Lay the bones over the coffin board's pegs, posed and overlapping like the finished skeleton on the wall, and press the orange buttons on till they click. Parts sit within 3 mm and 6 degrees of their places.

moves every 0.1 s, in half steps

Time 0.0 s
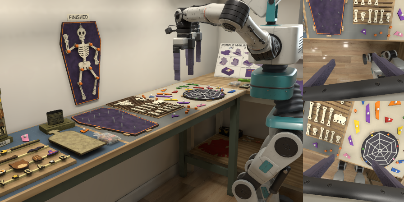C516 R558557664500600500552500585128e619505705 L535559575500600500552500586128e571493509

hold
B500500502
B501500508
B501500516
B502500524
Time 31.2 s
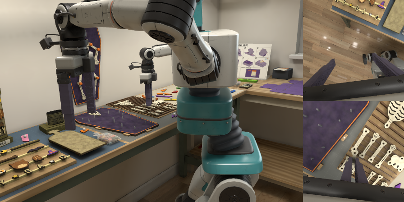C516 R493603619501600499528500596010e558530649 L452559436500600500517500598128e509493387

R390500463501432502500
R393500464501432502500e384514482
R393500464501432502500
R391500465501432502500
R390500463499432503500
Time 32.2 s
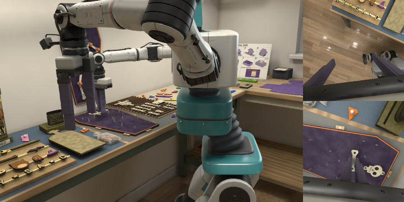C516 R434604598501600500415501553010e501536625 L452559436500600500517500598128e509493387

R430514478501456502500
R459512487502476504500
R483506498502490504500
R495504503
R499502503498500501500
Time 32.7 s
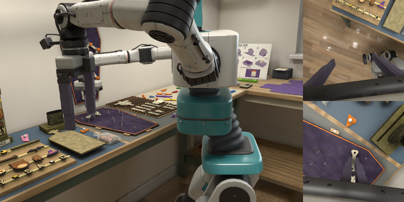C516 R421607594500600501404500527010e493537616 L452558436500600500518500598128e509493387

hold
hold
R500502500
R502504499
R502506499
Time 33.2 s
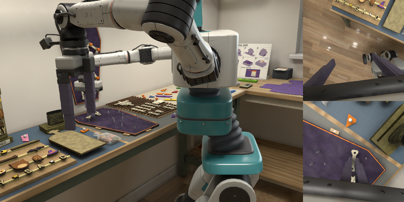C516 R421607594500600500404500527010e493537617 L452559436500600500517500598128e509493387

R500510500
R500514500
R500516500
R500516500
R500514500
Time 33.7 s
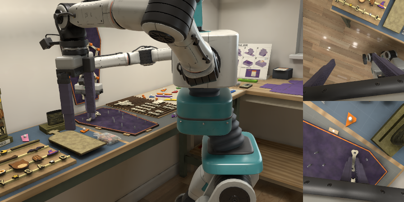C516 R422611594500600500404500527010e493539616 L452559436500600500517500598128e509493387

R500510500
R500508500
hold
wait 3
R500502500500500500510
R500502500500500500508
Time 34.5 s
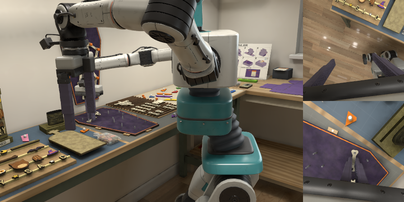C516 R422612594500600500404500527010e493539616 L452559436500600500517500598128e509493387

hold
hold
hold
R500500500
R500492500
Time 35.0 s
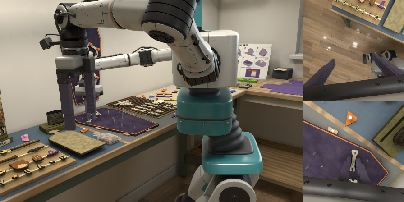C516 R422613594500600500404500527018e493540616 L452559436500600500517500598128e509493387

R500480500
R504466503500498500500
R514456506500496500500
R537460514500490500500e530478541
R564478527500482500500e549484560
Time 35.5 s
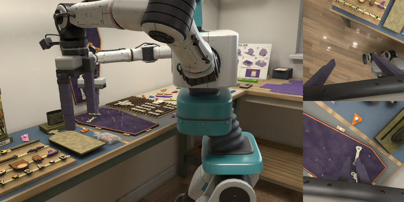C516 R427603597499600500402499522018e497535621 L452559436500600500517500598128e509493387

R587494540499476498510
R600500545499470498500
R606500546499468498500
R608500547499468498500
R608500547499470498500
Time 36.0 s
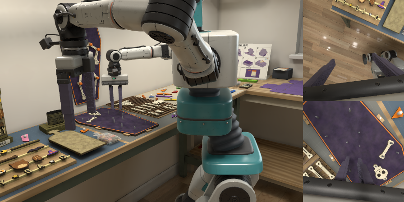C516 R455603609499600500400499494028e520535640 L452559436500600500517500598128e509493387

R608502547499470498500
R608502547501468497500
R608500547501468497500
R608500547499468498500
R607502548499468498500
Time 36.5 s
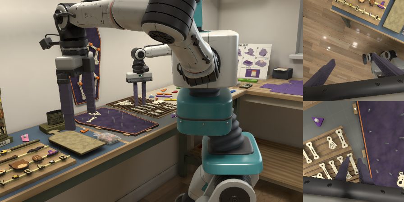C516 R482603620499600500405499468028e552531649 L452559436500600500517500598128e509493387

R607502548499470498500
R608500547501470497500
R607500545501468497500e619478476
R606502546499468498500e614476463
R604506547499470498500e614476454
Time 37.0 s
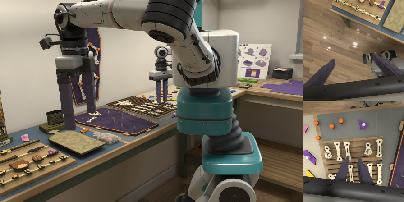C516 R511603633499600500419499442028e585524643 L452558436500600500517500598128e509493387

R607512548500470500500e602476444
R597518542500472500500e587480445
R579520535501476497500
R553518524501484497500
R527512513502492499500
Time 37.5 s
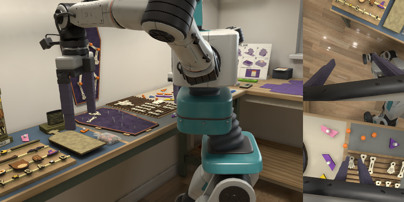C516 R535608643500600500435500424028e605519630 L452559436500600500517500598128e509493387

R512506505
R503502501
hold
hold
hold
R502506499
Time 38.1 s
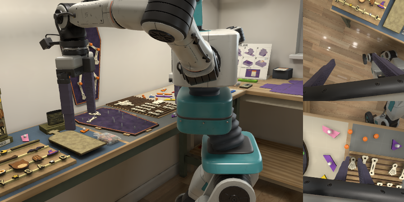C516 R535608644500600500435500424028e606519629 L452559436500600500517500598128e509493387

R503512501
R503514501
R500512500
R500510500
R500506500
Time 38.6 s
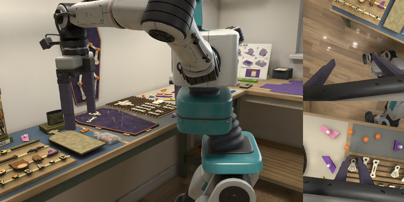C516 R536612644500600501435500424028e605519630 L452559436500600500517500598128e509493387

hold
hold
R500500500498500501483
hold
hold
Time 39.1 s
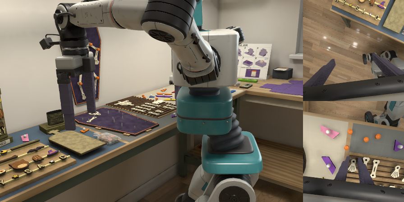C516 R536612644500600500435500424028e605519630 L452559436500600500517500598128e509493387

hold
hold
hold
hold
R500500500502500499493
hold
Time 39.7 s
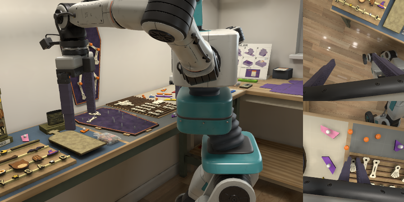C516 R536612644500600500435500424016e605519630 L452559436500600500517500598128e509493387

hold
hold
R500488500
R497472499498502501500
R491460496498510501500e503506496
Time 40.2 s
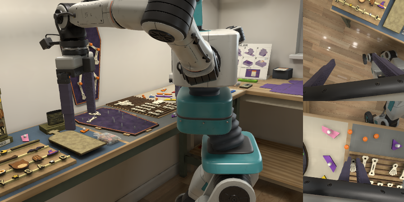C516 R535608644500600500434500425016e606518629 L452559436500600500517500598128e509493387

R479458491499522498500
R454472481499546498500
R431490471500570500500
R417498467500584500500
R412500462500592500500e418526550
